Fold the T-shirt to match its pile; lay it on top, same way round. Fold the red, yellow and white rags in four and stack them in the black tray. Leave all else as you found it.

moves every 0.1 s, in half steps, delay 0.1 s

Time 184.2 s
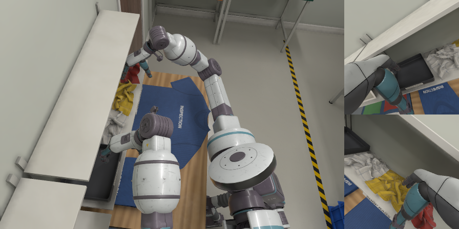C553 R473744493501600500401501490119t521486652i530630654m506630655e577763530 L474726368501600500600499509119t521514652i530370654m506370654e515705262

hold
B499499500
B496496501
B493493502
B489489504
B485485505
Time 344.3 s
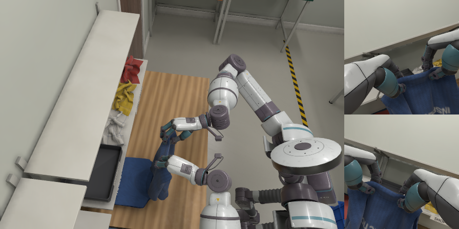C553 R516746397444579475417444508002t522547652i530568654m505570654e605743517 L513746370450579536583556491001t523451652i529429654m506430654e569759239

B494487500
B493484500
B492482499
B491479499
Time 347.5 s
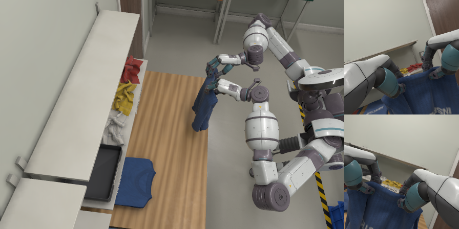C553 R576746504444579475418444509002t522547652i530568654m505570654e667743624 L573746476451579536582556491001t523451652i529429654m506430654e628759347

B490478500
B491480500
B492483500
B494485500
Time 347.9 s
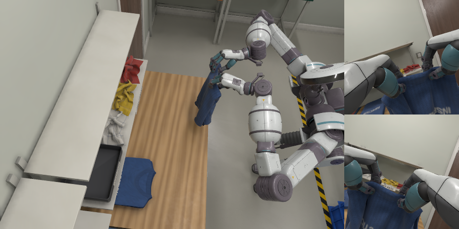C553 R581746512444579475418444509002t522547652i530568654m505570654e671743631 L578746484451579537582556490001t523451652i529429654m506430654e632759353

B495488500
B496491500
B497493500
hold
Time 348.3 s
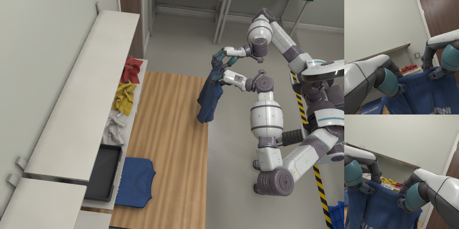C553 R584746518444579475418444509002t522547652i530568654m505570654e674743636 L581746490451579536582556490001t523451652i529429654m506430654e635759359

hold
hold
hold
hold
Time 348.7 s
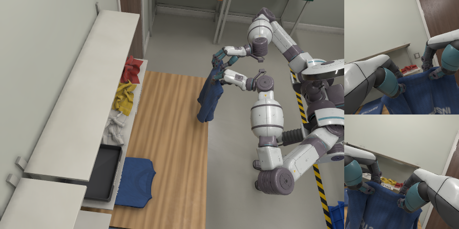C553 R584746518444579475418444509002t522547652i530568654m505570654e674743636 L581746490451579537582556490001t523451652i529429654m506430654e635759359

hold
hold
hold
hold
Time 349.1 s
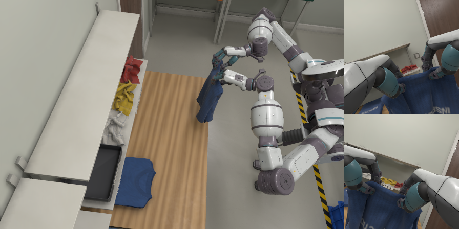C553 R584746518444579475418444509002t522547652i530568654m505570654e674743637 L581746490451579537582556490001t523451652i529429654m506430654e635759359

hold
hold
hold
hold
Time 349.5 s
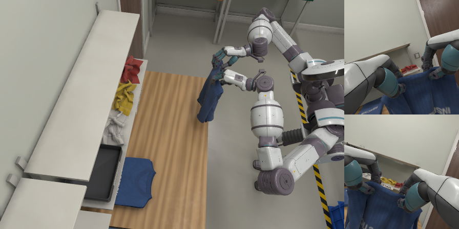C553 R584746518444579475418444509002t522547652i530568654m505570654e674743637 L581746490451579537582556490001t523451652i529429654m506430654e635759359

hold
hold
hold
hold
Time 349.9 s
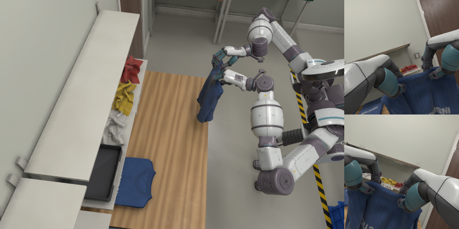C553 R584746518444579475418444509002t522547652i530568654m505570654e674743637 L581746490451579537582556490001t523451652i529429654m506430654e635759359

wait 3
R508502490 L508502490
R517506477500500498500 L518506475500500498500
R525510461 L526510459
R530512447500498498500 L530512447500498498500
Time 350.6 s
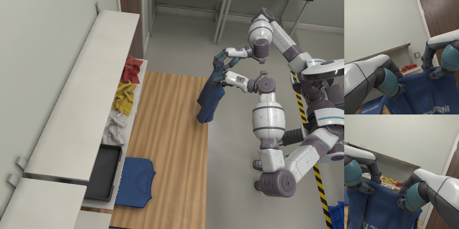C553 R586747515444579475417445509002t522547652i530568654m505570654e673742636 L583747487451579537583555491001t523451652i529429654m506430654e637759357

R532520441499498496500e466480468 L532518441499498496500
R531526443499500494500 L531526443499500494500
R526530448 L526530448499500494500
R518532455501500496500 L519532453e553510455
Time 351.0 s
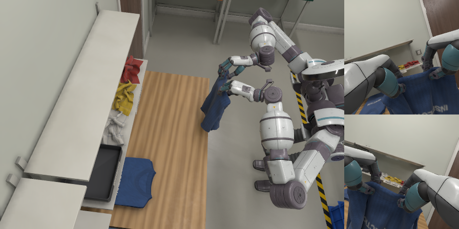C553 R594752502447581475416447509002t522547652i530568654m505570654e663739627 L591752474453581536584553491001t523451652i529429654m506430654e650763343

R512536466499498496500 L514534466499500496500
R508536475499498496500i499487495 L510536476499500494500
R501538488499500496500e486508491 L501540488
R495544497501500494500e491512496 L493544496499500496500
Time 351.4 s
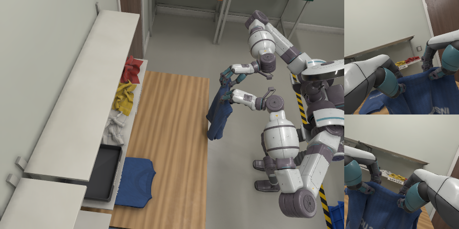C553 R596760496449582474414450509002t522547652i530569654m505570654e658741623 L593761468456582536586550491001t523451652i529429654m506430654e657766337

R485550503e494522501 L484550500499500496500
R474556505499500496500e493530503 L475554503499500496500
R466556505 L469556503
R464554504499500496500 L464556504500500498500
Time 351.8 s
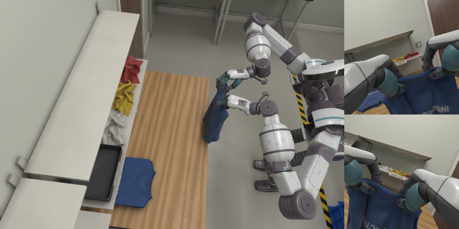C553 R591772496452584474413452509002t522547652i530568654m505570654e656747623 L588772468458584535587548491001t523451652i529429654m506430654e657771337

R466552505 L464552504501500496500
R466548505500500498500e492528500 L466548505499500496500
R464546504501500496500e494522499 L464546504
R460542503499500496500e494524501 L462544504500500498500
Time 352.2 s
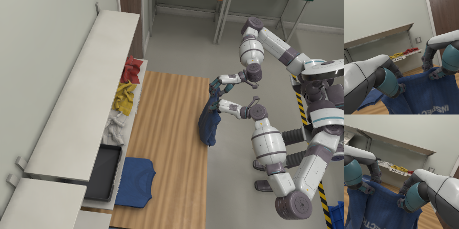C553 R583783497454585474411455508002t522547652i530568654m505570654e655753623 L581783469460585535589545491001t523451652i529429654m506430654e656776339

R458542505e493526496 L458542503501498496500
R456542506498500498500e494526499 L456542504499500496500
R456540506499500496500e493524496 L454540506499500496500
R456540506e491524494 L454540506
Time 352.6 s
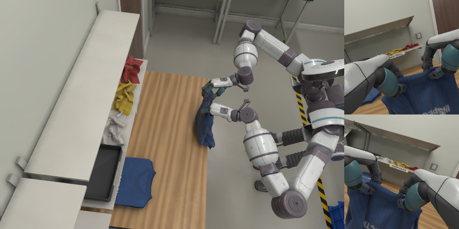C553 R574792498457586473410457509002t522547652i530568654m505570654e653759622 L571792470463586535590542491001t523451652i529429654m506430654e653780341

R454540504500500498500e490522492 L454538504500500498500
R452540504499500496500e490518492 L452538504501500496500
R452540506499500496500 L452540504
R451540507499500496500 L454540506499500496500e482512518
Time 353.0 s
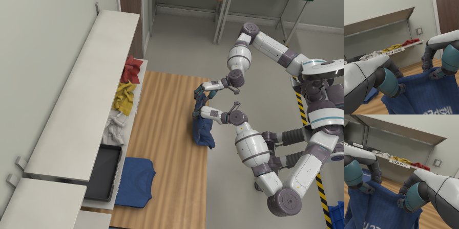C553 R564801499459587473409460509002t522547652i530568654m505570654e651763620 L561801471465587535591540491001t523451652i529429654m506430654e649784344

R453538508499500496500 L454538506499500496500e482508518
R456538506499500496500 L454538506501500496500e484512517
R456540504499500496500 L454540504501498496500e483516519
R454540504 L454540502499498496500e483514519
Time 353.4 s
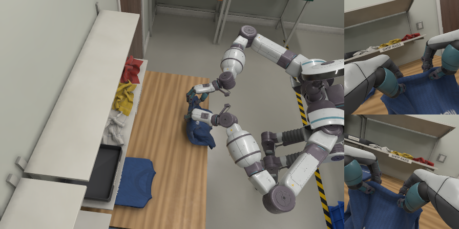C553 R555809500462589473407463509002t522547652i530568654m505570654e649766619 L552809472469588535593537490001t523451652i529429654m506430654e646785347

R456542506499500496500 L456542504499500496500e483516519
R456542506499500494500 L456540506499500496500e481514522
R456540504499500496500 L454540504499500496500e481512522
R454538504499500496500m501493497 L454538504499500496500e480510524
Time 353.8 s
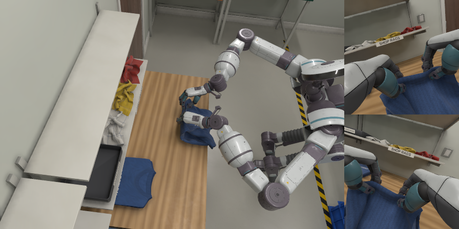C553 R544819501466590472406467509002t522547652i530568654m505570654e645771615 L541819473472590534594532490001t523451652i529429654m506430654e641789353

R454540506499500494500 L454540504499500494500e480512526
R454538506499500494500 L454538506501500494500e480510526
R454540506499502494500 L454538504499498494500
R454538506499502494500 L454536506499498494500
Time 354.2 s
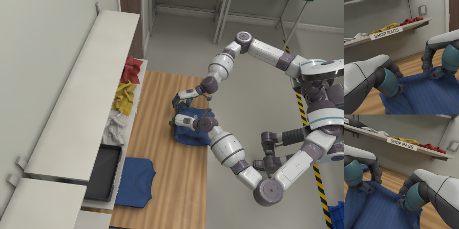C553 R534828502471592472404473509002t522547652i530568654m506570654e642774610 L531828474477592533596527490001t523451652i529429654m506430654e636791359

R452536506497500493500e483508476 L452536506500500492500
R451536507498500491500 L452536506500500492500
R456530504500500492500 L456530504500500492500
R462528504500500492500 L462526504498500491500
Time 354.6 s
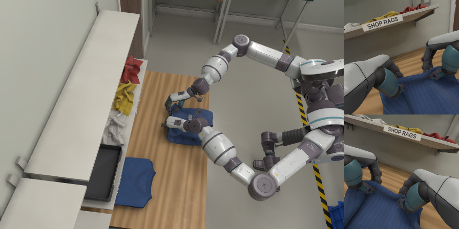C553 R525835503476593471403478509002t522547652i530568654m506570654e639775605 L523835475483593533597522490001t523451652i529429654m506430654e632792364

R470520504499500494500 L470518504
R481512504499500496500 L479512501498498498500
R491504502 L490506500500498498500e494494507
hold
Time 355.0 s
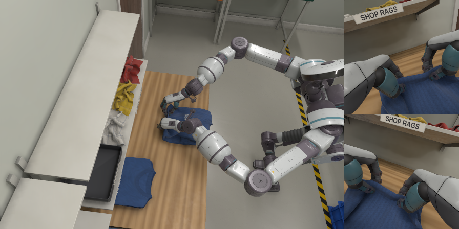C553 R520839504481594471402483509002t522547652i530568654m506570654e636777601 L517839476487594532598517490001t523451652i529429654m506430654e629793370

hold
hold
L500502500
hold
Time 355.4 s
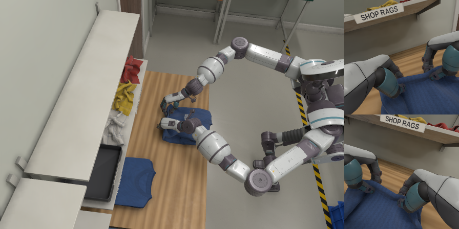C553 R520839504481594471402483509002t522547652i530568654m506570654e636777601 L517839475487594533598517491001t523451652i529429654m506430654e628792370

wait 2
R498500500t502520493i499488496 L498500500t501485495i500512496m500506498
R496502499t501511497i499495498m500497499 L496500501t500488496i500510496m500505498
R496502499500500498500t500499500i500502500m500502500 L496502501500500498500t500492498i500507498m500503499
R496500501t499497501i500504501m500502501 L496502501t499499499i500502499m500500499
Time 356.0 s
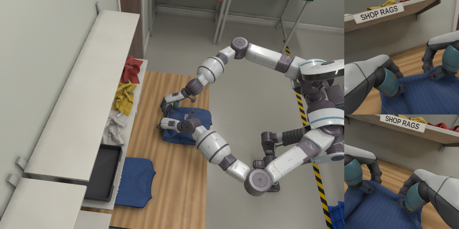C553 R519839503481594471402483509003t522547653i530569654m506570654e635777600 L516839476487594533598517491002t523452652i530429654m505430654e628792371

R494500501t499493501i500507501m500506501 L496500499t499507501i500495500m500495500
R496500501498502498500t499495500i500504500m500503500e497492495 L496500499498500500500t499505501i500498500m500498500
R496500501t500494500i500505500m500504500 L496500501t499507501i500495501m501495501
R496500501t501500500i501500500m500499500 L496500501500500498500t499504500i500498500m500498500
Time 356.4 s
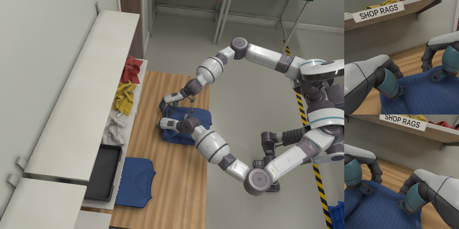C553 R519839504482594471402484510013t521541654i530575655m506575655e635776599 L516839475488594532598516491010t522457653i530426654m505426654e628792371

R496504501t500498500i500503500m500503500 L496500501t500505500i500495500m500495500
Rt500499500i500501500m500502500 L496500501t500501500i500499500m500499500
R496500499500500498500t500495500i500505500m500505500 L496502501498500498500t500503500i500497500m500497500
R496500499t500499500i500501500m500501500 L496500499t500501500i500499500
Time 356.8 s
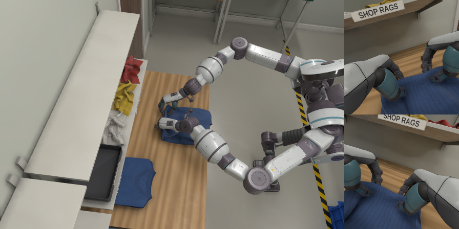C553 R518839504482594471402485510018t521539653i530577655m506577654e635776599 L515839476488594532598515491019t521462653i530422655m506422654e627792372

R496500501t500497500i500504500m500503500 L496500501t500505500i500495500m500495500
R496502501t500494500i500506500m500506500 L496500501t500507500i500493500m500493500
Rt500493500i500507500m500507500 Li500493500
Lm500496500
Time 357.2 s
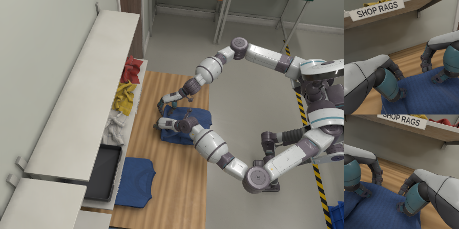C553 R516839504483594471402485510029t521533653i530583655m506583655e634776598 L514839476489594532599514490031t521467653i530417655m506416654e626792373

hold
hold
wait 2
R500494502t500499500i500501500m500501500 L498496500t500502500m500499500
R499486504 L498488500
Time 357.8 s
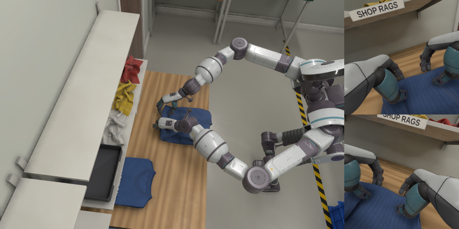C553 R517839504483594471402485510036t521530653i530586655m506586655e634776598 L514839476489594532599514491035t521469653i530414655m506414654e626792373

R497478505t500497500i500502500m500502500 L498480498t501503500i500498500m500498500
R498474508t500499500i500501500m500501500 L497474497t501501500i500499500m500499500
R498468508500500498500t500496500i500503500m500504500 L495468495t500504500i500496500m500496500
R498464508t501499500i500501500m500501500e503476505 L497464493t500501500i500498500m500499500
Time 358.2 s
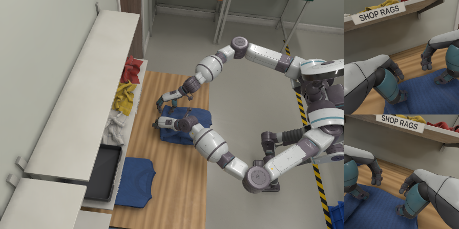C553 R516835505483594471402485510039t521528653i530588655m506588655e634774598 L513836475489594532599514491039t521472653i530412655m506412655e626790373

R499464506t501496500i500504500m500504500e503474505 L498464491t500504500i500496500m500496500
R501466504t500499500i500501500m500501500e503480505 L500466492t500501500i500499500m500499500
R502470502t500496500i500504500m500504500e505482505 L500466490t500504500i500496500m500496500
R504472501t500499500i500501500m500501500 L503466488t500501500i500499500m500499500
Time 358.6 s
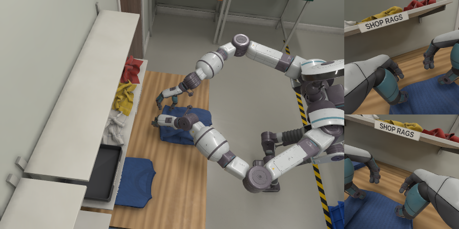C553 R516827506484594471401486510045t521525653i530591655m506591655e635768599 L513827473489594532599514491046t521475653i530409655m506409655e626786372

R513474497502500500500t500497500i500503500m500502500 L507468485498502498500t500504500i500496500m500497500
R521474497502500502500t500499500i500501500 L514470483497502497500t500501500i500499500m500499500
R528472494503500503500t500497500i500502500m500502500 L519468480496502499500t500504500i500497500m500497500e511476478
R535474491505498503500t500499500i499500500m500501500 L524466477496502499500t500501500i500499500m500499500
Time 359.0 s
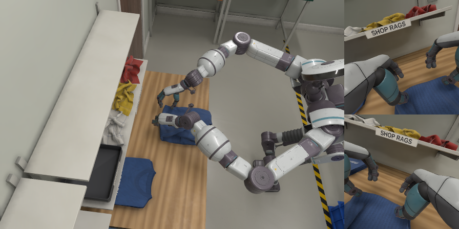C553 R519821506483594472402485510050t521523653i530594655m506594655e637766602 L515820470490595531599513489051t521478653i530406655m506406655e628782368

R543474489505498503500t500498500i500501500m500501500 L528466474494502499500t500503500i500497500m500497500
R552476489506500501500i500501500e513478517 L531468470492504498500t500501500i500499500m500499500
R558476488508500502500t500498500m500501500e515472518 L539470472493504496500t500503500i500498500m500497500
R563476485507500504500i500501500e515476518 L542470468493504496500t501501500i500499500m500499500
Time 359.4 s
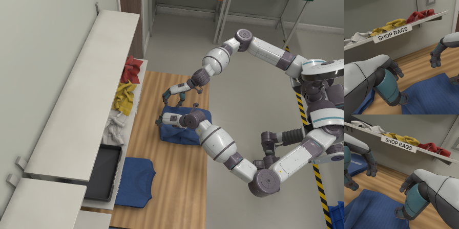C553 R529816504480595476402482509053t521521653i530595655m506595655e639761606 L521813464492596526598512487056t521480653i530404655m505403655e632778362

R569478483509500504500i500501500m500501500e515480518 L547468465490504498500t501503500i500497500m500498500
R576480482509500504500i500501500m500501500e513480515 L551470462488504497500t500501500i500499500
R581480479511498505500t500499500i500501500m500501500e512474511 L556470461489506495500t500503500i500498500m500498500
R587482477511498505500i500501500m500501500e510474508 L559468458489506495500t500501500i500499500
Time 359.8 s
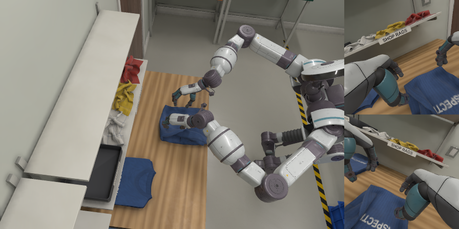C553 R544811501476595482403477508055t521520653i530596655m505596655e643757610 L532807456493598520598510483060t521482653i530402655m505401655e638774354

R594482474511500505500t500499500i500501500m500501500e507472504 L563470455489506495500t500503500i500497500m500498500e538476459
R600486473513500505500t500499500i500501500e504474499 L568474454487506495500t500501500i500499500e540476460
R603482472515500505500t500499500i500501500m500501500e498468491 L570470452487506495500t500503500i500498500m500498500e542478460
R605490470515500505500i500501500e495472487 L573476451487506495500t500501500e544484461
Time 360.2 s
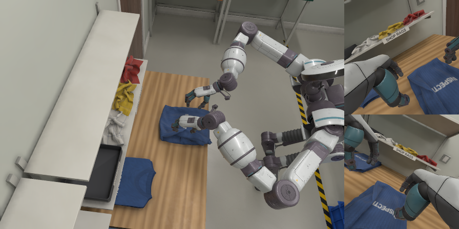C553 R562807497471595489404472505057t521519653i530597655m505597655e644753610 L544801448496599512598507479064t521484653i530400655m505400655e645770348

R599490469513500505500t500499500m500501500e490472479 L568476454487506495500t500503500i500498500m500498500e540480466
R588492473512500503500e488472473 L560478460489506495500t500501500
R568496480510500502500e489478477 L546484469491504496500t500502500i500498500m500498500
R548498486508500502500e490482479 L532490476493502496500
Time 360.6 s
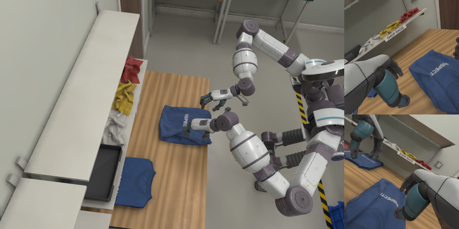C553 R585804491466594498406466502059t521519653i530597655m505598655e642746606 L561795437498600503597502474068t521486653i530398655m505398655e656767338

R525500491 L515496489
hold
L500500502
hold
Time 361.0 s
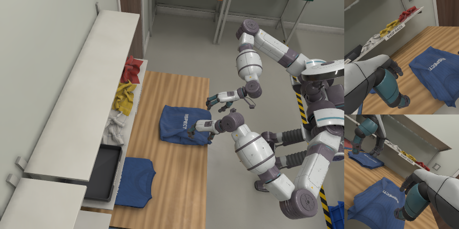C553 R590804490465594500406465502059t521518653i530597655m505598655e641745604 L564794434500600500596501473070t521487653i530397655m505397655e657766338

hold
hold
R510510490501498504500t500498500i500502500m500501500
R521520478500498510500
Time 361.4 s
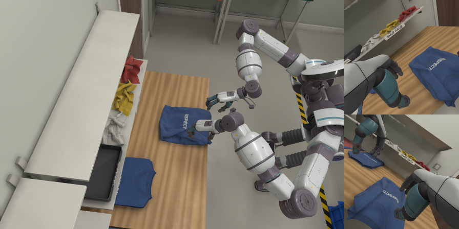C553 R591805489464593500407464501059t521518653i530598655m505598655e641745603 L564794435500600500596500473070t521487653i530397655m505397655e657766338

R534532467500498518500t501497500i500503500m500503500
R542542458501498525500t501499500i500501500m500501500e461528446 Le500502500
R546550451500496529500t500497500i500503500m500504500e455534428
R547556447499496531500t500499500i500501500m500501500e450544413
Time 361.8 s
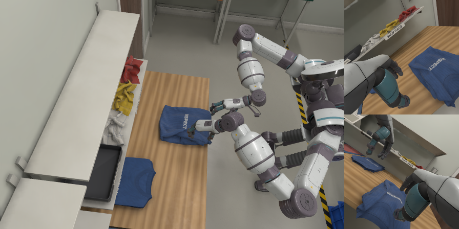C553 R598813481449586499414449499064t521516653i530600655m505600655e633751593 L564794435500600500596500473070t521487653i530397655m505397655e657766338

R540560448501496531500t500496500i500504500m500504500e450548403
R534560450502498529500t500499500i500501500m500501500e454552404
R526558457500498527500t500496500i500504500m500504500e465556410
R521556462501498525500t500499500i500501500m500501500e473570426
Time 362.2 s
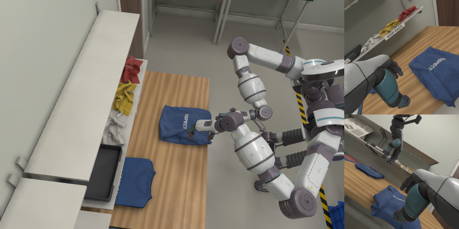C553 R605825470432573497427432497070t521513653i530603655m505603655e624763573 L564794435500600500596500473070t521487653i530397655m505397655e657766338

R511550470499498522500t500495500i500504500m500504500e486592454 L500500500
R503546476500500518500t500495500i500504500m500504500e500628492
R496544481500500518500t500498500i500502500m500502500e514644509
R488554481500500520500t500498500i500502500m500502500e521634507
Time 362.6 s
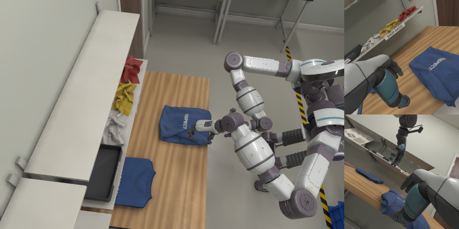C553 R606834464422562497438422497079t521508653i530607655m505608655e623788568 L564794435500600500596500473070t521487653i530397655m505397655e657766338

R480560481499500522500t500498500i500502500m501502500e524616501
R473560482500500520500e530604505
R468554487498500518500t500498500i500502500m500502500e531590509
R465540492499498514500e529572515
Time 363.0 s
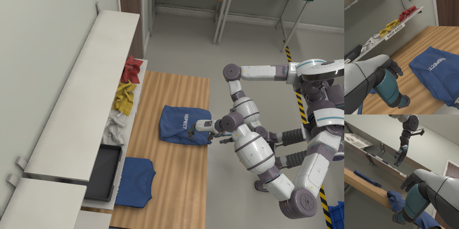C553 R602845461414552497448414498082t521507653i530609655m506609655e628806568 L564794434500600500596500473070t521487653i530397655m505397655e657766338

R466526495500498508500e527556518
R466512496e526544520
R466504498e524536522
R465502500e524536522
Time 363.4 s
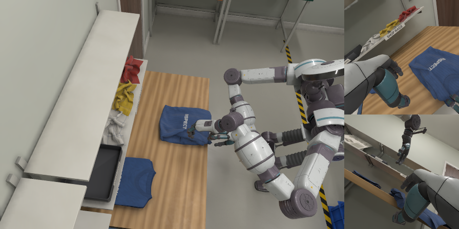C553 R594849459412547497453412498084t521506653i530610655m506610655e634821572 L564794435500600500596500473070t521487653i530397655m505397655e657766338

R465502502e520530519
R469500503
R472500504
R479500501
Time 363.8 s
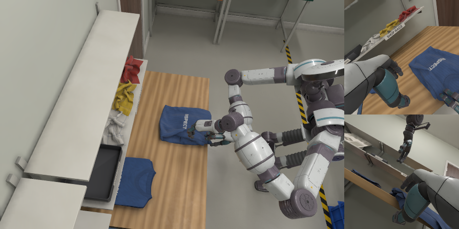C553 R588850459412547497453412498084t521506653i530610655m506610655e637824574 L564794435500600500596500473070t521487653i530397655m505397655e657766338

R487498501
R494498501
hold
hold
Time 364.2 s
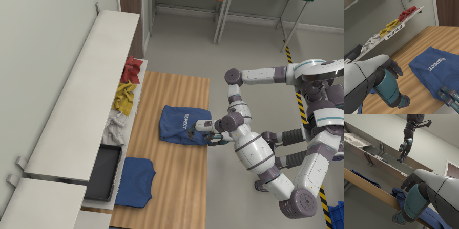C553 R586849459412547496453412498084t521506653i530610655m506610655e637824575 L564794435500600500596500473070t521487653i530397655m505397655e657766338

Rt500501500m500499500
R502498500t500504500i500496500m500496500
Rt500503500i499498500m500499500
R502498500t501509500i499494500m500497499
R502498500t500501500i500499500m500498500
R502498500t500503500i500496500m500495500
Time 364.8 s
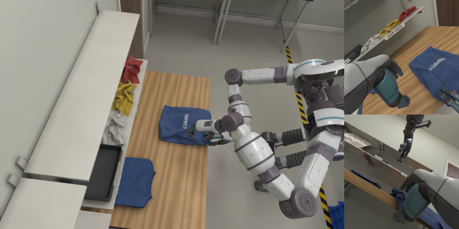C553 R586849459412547496453412498074t522512653i529606655m506607654e637824575 L564794435500600500596500473070t521487653i530397655m505397655e657766338

R502498498t500502500i500496500m500495500
R502498498t500504500m500495500
R502498498t500504500i500495500m500495500
R502498500t500504500i500495500m500495500
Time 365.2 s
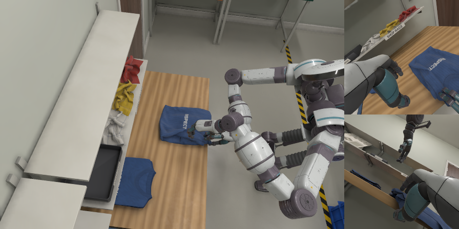C553 R587849459412547496453412498065t522515653i530601655m506600654e637824575 L564794435500600500596500473070t521487653i530397655m505397655e657766338

R502498500t500503500i500495500m500496500
R502498500t500504500i500495500m500496500
R502498500t500504500m500496500
R502498500t500504500i500496500m500496500
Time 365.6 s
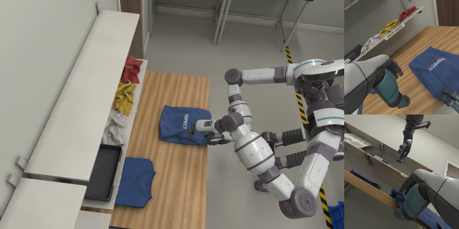C553 R587848459412547496453412498055t522519653i530595655m506595654e637824575 L564794435500600500596500473070t521487653i530397655m505397655e657766338

R502498500t500504500i500497500m500497500
R502498498t500504500i500496500m500496500
R502498498t500504500i500496500
R502498500t500504500i500496500m500496500
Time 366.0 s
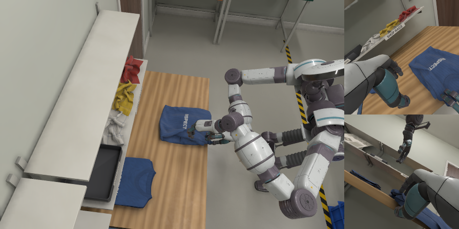C553 R588848459412547496453412498046t522524653i529590655m506591654e637824575 L564794435500600500596500473070t521487653i530397655m505397655e657766338

R502498500t500504500i500496500m500496500
R502498500t500505499i500496499m500498499
R502498500t501514497i500490498m500495499
R502498500t501523494i500485496m500493498
